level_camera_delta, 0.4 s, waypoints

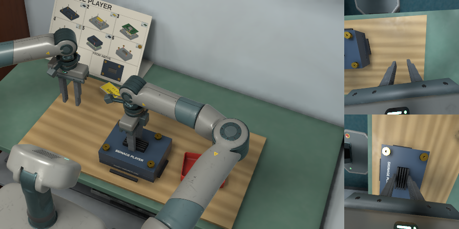R -37 1320 1129, 3 100 5, 39 -6 92, 40. L -270 1283 1282, 0 100 0, -95 0 30, 38. Base. Camera 2214, 5 72 69, 100 -7 0

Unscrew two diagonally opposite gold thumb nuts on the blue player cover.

R494495489500500500489 L500500499 B500500500
